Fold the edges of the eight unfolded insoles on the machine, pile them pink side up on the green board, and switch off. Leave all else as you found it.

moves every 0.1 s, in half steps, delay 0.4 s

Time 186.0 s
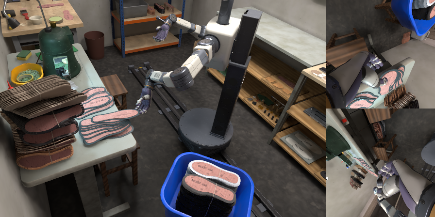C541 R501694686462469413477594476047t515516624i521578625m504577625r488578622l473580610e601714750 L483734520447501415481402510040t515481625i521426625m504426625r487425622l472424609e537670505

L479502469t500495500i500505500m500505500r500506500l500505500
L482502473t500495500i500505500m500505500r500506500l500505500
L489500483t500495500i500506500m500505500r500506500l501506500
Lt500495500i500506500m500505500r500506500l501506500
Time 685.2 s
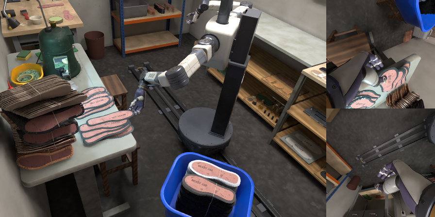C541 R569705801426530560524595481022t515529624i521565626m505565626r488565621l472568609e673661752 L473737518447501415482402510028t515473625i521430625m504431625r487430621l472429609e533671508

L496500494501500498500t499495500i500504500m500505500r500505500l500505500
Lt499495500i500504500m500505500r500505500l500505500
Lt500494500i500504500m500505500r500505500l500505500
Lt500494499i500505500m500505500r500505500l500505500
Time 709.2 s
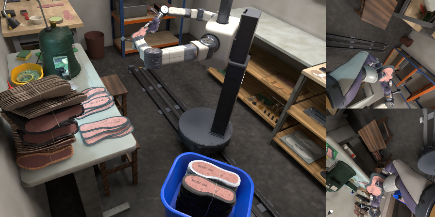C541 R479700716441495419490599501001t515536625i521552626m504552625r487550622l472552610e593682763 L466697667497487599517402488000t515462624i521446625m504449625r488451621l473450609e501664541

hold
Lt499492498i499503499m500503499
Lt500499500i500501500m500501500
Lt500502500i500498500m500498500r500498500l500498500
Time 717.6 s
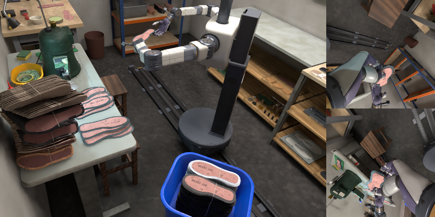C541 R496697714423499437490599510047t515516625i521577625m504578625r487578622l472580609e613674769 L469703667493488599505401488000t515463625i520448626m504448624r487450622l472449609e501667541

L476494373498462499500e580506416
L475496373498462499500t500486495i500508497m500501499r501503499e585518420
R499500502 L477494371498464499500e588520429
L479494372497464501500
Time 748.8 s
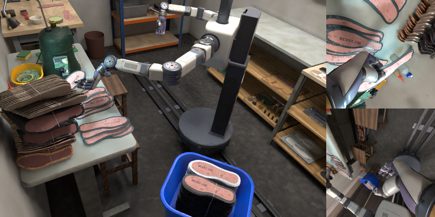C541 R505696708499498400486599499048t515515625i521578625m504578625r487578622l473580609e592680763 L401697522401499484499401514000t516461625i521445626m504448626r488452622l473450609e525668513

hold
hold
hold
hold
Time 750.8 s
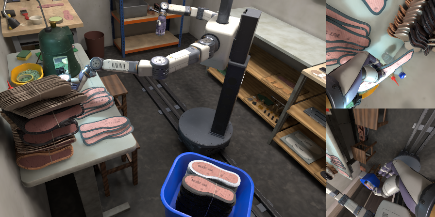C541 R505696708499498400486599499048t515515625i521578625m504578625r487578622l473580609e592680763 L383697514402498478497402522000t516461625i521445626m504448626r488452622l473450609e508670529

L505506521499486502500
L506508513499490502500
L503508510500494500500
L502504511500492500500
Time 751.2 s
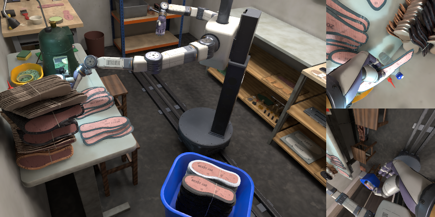C541 R505696708499498400486599499048t515515625i521578625m504578625r487578622l473580609e592680763 L377697515406499467494403521000t516461625i521445626m504448626r488452622l473450609e500671542

L504502514500490500500
L507500517500488500500
L508500520500488500500
L508500520500486500500
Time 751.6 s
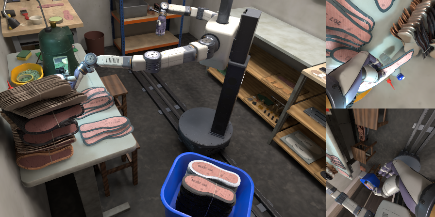C541 R505696707499498400486599499048t515515625i521578625m504578625r487578622l473580609e592680763 L378698517408498461493403521000t516461625i521445626m504448626r488452622l473450609e500671543

L507500522500484500500
L509498518500484500500
L509500516500490500500
L512500508
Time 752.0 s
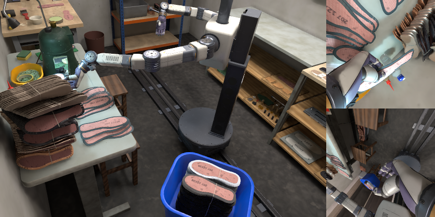C541 R505696708499498400486599499048t515515625i521578625m504578625r487578622l473580609e592680763 L380699520411498454491403521000t516461625i521445626m504448626r488452622l473450609e498671546

L514500503500498500500
L516500497
L512500496500502500500
L508500494500508500500
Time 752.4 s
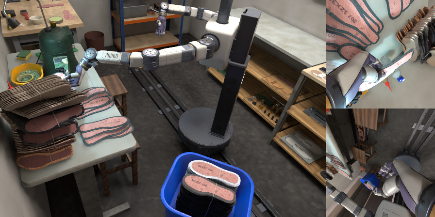C541 R505696708499498400486599498048t515515625i521578625m504578625r487578622l473580609e592680763 L381699524416498446489403520000t516461625i521445626m504448626r488452622l473450609e498671548

L503500492500516500500
L499500491500524500500
L493500491500530500500
L490500492500532500500
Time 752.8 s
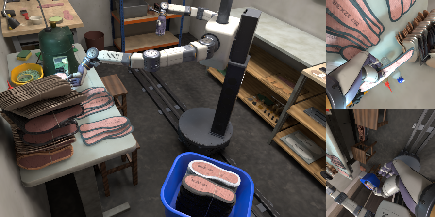C541 R505696708499498400486599498048t515515625i521578625m504578625r487578622l473580609e592680763 L384699523416498446489403520000t516461625i521445626m504448626r488452622l473450609e500670543

L492500493500530500500
L495500496500530500500
L498500499500526500500
L499500502500524500500
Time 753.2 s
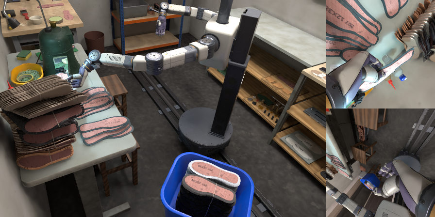C541 R505696708499498400486599499048t515515625i521578625m504578625r487578622l473580609e592680763 L383699522409498459492403521000t516461625i521445626m504448626r488452622l473450609e503670537

L501500503500520500500
L504500506498518499500
L506498506498514499500
L509498510500512500500
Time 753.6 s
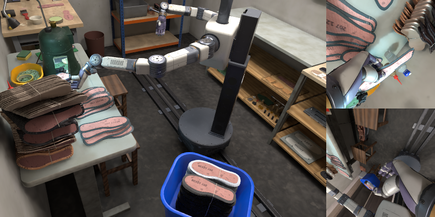C541 R505696708499498400486599499048t515515625i521578625m504578625r487578622l473580609e592680763 L382699522402498479497402522000t516461625i521445625m504448626r488452622l473450609e508671530

L509500510500510500500
L511500512500510500500
L510500514500510500500
L509500516500510500500
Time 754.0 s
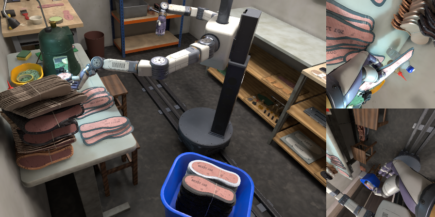C541 R505696708499498400486599499048t515515625i521578625m504578625r487578622l473580609e592680763 L383699524400498490499403523000t516461625i521445626m504448626r488452622l473450609e510671527

L507500515500510500500
L505500515500512500500
L506500513500514500500
L504500512500516500500
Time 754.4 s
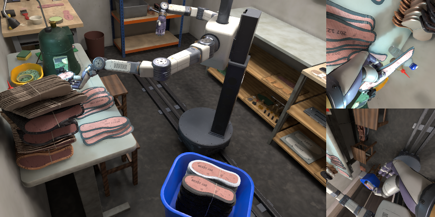C541 R505696708499498400486599499048t515515625i521578625m504578625r487578622l473580609e592680763 L385699526400498497501403523000t516461625i521445626m504448626r488452622l473450609e513670524

L502500511500520500500
L501498509500522500500
L502498511500524500500
L504498508500522500500
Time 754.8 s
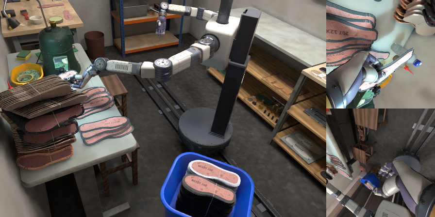C541 R505696708499498400486599499048t515515625i521578625m504578625r487578622l473580609e592680763 L386699529400498504503403523000t516461625i521445626m504448626r488452622l473450609e514670523

L506500513500520500500
L508500513500514500500
L507500515500514500500
L508500513500512500500
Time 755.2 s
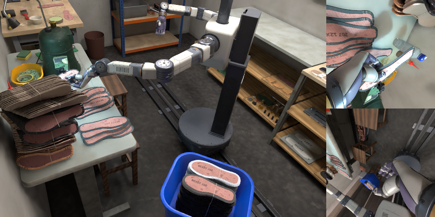C541 R505696708499498400486599499048t515515625i521578625m504578625r487578622l473580609e592680763 L386699531402498518506403522000t516461625i521445626m504448626r488452622l473450609e516670521

L509500516500512500500
L510498514500512500500
L510500514500514500500
L510500514500512500500
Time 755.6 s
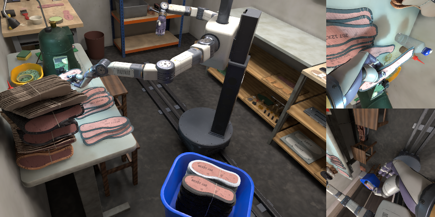C541 R505696708499498400486599499048t515515625i521578625m504578625r487578622l473580609e592680763 L388699535405498531508403521000t516461625i521445626m504448626r488452622l473450609e517671520

L511500517500512500500t498488495r500501499
L509498516500512500500
L510500514500512500500
L511500512500512500500
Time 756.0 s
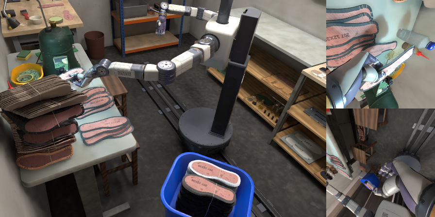C541 R505696708499498400486599499048t515515625i521578625m504578625r487578622l473580609e592680763 L389699537407498537510403520000t516461625i521445626m504448626r488452622l473450609e518671519

L512500513500512500500
L513500511500514500500
L514500509500514500500
L514500507500514500500
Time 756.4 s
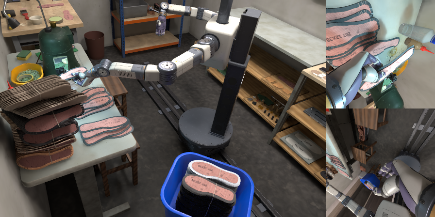C541 R505696708499498400486599499048t515515625i521578625m504578625r487578622l473580609e592680763 L391699541411498545511403519000t516461624i521445625m504448626r488452621l473450609e519671518

L516500508499514502500
L518500510500514500500
L518498508500512500500
L518500508500510500500
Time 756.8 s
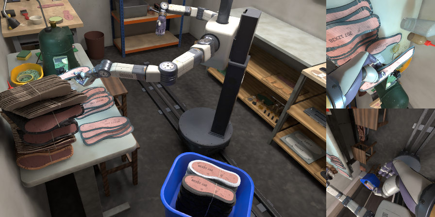C541 R505696708499498400486599499048t515515625i521578625m504578625r487578622l473580609e592680763 L394699544416498554513402518000t516461624i521445625m504448626r488452621l473450609e521671517

L519500507500510500500
L519500507500510500500
hold
L506500502
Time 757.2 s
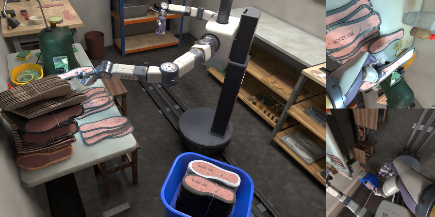C541 R505696708499498400486599499048t515515625i521578625m504578625r487578622l473580609e592680763 L397699545420498560515403517000t516461624i521445625m504448626r488452621l473450609e522671516

hold
hold
hold
hold
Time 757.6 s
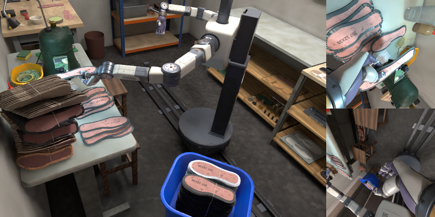C541 R505696708499498400486599499048t515515625i521578625m504578625r487578622l473580609e592680763 L401699547424498564516403516000t516461624i521445626m504448626r488452621l473450609e524671514

L501500498
hold
hold
hold
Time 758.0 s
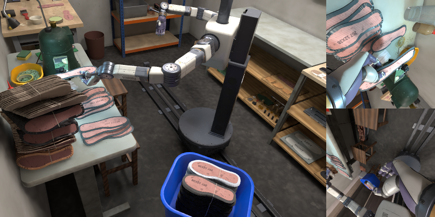C541 R505696708499498400486599499048t515515625i521578625m504578625r487578622l473580609e592680763 L401699547424498565516403516000t516461624i521445625m504448626r488452621l473450609e524671514

Lt499489496m500503498r499500500
L509500499
L525498494
L545496492
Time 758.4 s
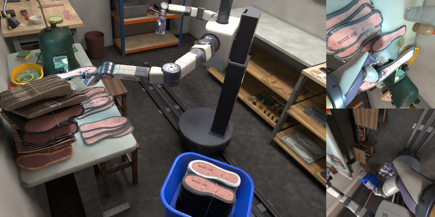C541 R505696708499498400486599499048t515515625i521578625m504578625r487578622l473580609e592680763 L401699546424498565516403516000t516461624i521445625m504448626r488452621l473450609e524671514

R503500499 L560494498500502500500r501502499
R503500497 L570490505
L575490516
L580492526500504500500
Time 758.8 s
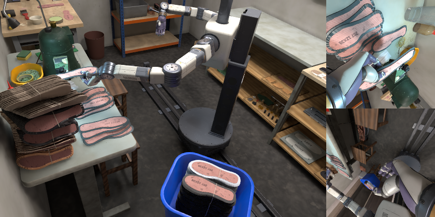C541 R505696708499498400486599498048t515515625i521578625m504578625r487578622l473580609e592680763 L404699546423498564516403516000t516461624i521445626m504448625r487451622l473450609e528670511

R503500499 L580492536500508500500e560486472
L575492553500516500500e545492482
R503500499 L568494579500528500500e527498490
L564498601500538500500e508500496
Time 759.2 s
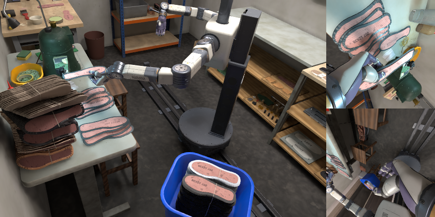C541 R505696707499498400486599499048t515515625i521578625m504578625r487578622l473580609e593680763 L418697548424498565516403516000t516461624i521445625m504448625r487452621l473450609e541665504

L565502612500542500500
R501502498500502500500 L565500612500544500500
L567502610500544500500
R503500499 L568500608500544500500
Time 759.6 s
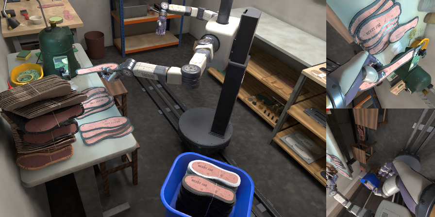C541 R506696707499498400486599499048t515515625i521578625m504578625r487578622l473580609e593680763 L431696557431498572517403514000t516461624i521445625m504448625r487452621l473450609e547664502

R503500499 L570500609500544500500
L571502607500544500500
L574502609500546500500
R503500499 L577502607500546500500
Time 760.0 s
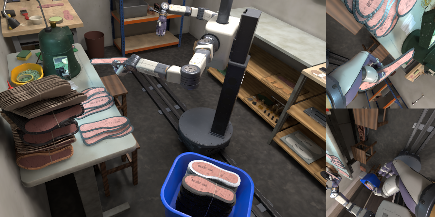C541 R506697707498498400486599499048t515515625i521578625m504578625r487578622l473580609e594680763 L446696580454498589521403509000t516461624i521445625m504448625r487452621l473450609e546665502

L578500605500546500500
R503502499 L578500604500548500500
L580500604500548500500
R501502498 L581502607500550500500e430514543
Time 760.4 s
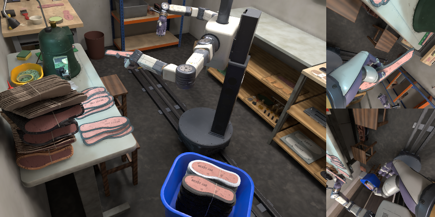C541 R506697706498498400486599499048t515515625i521578625m504578625r487578622l473580609e594680763 L461696602483498598522403502000t516461624i521445625m504448625r487452621l473450609e540666504

R501500498 L581502607500550500500e423514558
R503500499500502500500 L580500606502552501500e419514567
R503500499 L580500606500556500500
R503500499 L576500605500556500500
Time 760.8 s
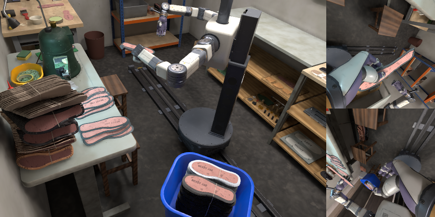C541 R507697706498498400486599499048t515515625i521578625m504578625r487578622l473580609e594680764 L478696623515499599522403495000t516461624i521445625m504448625r487452621l473450609e530669510

L574502604500558500500i499508496m500502499
L560502584500546500500
R500500500 L532500547500526500500
hold
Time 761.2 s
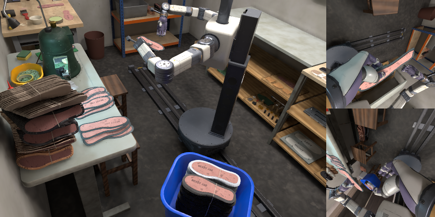C541 R507697706498498400486599499048t515515625i521578625m504578625r487578622l473580609e595680764 L496696644549498587519403487000t516461624i521445625m504448625r487452621l473450609e514672524

hold
L499500497
hold
hold
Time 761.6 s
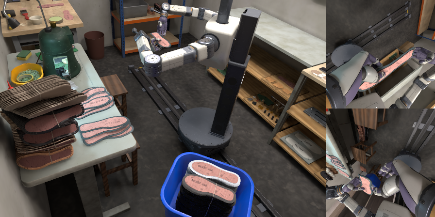C541 R507697706497498400486599499048t515515625i521578625m504578625r487578622l473580609e595680764 L508697660574498567514403482000t516461624i521445625m504448625r487452621l473450609e501676542

L499500502
L499500502
hold
hold
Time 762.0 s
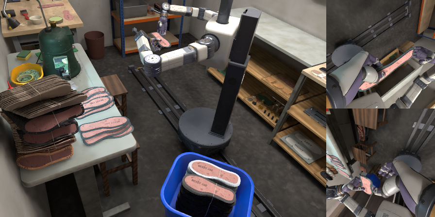C541 R507697706497498400486599499048t515515625i521578625m504578625r487578622l473580609e595680764 L508697660574498568514403482000t516461624i521445625m504448625r487452621l473450609e501676542

hold
hold
hold
hold
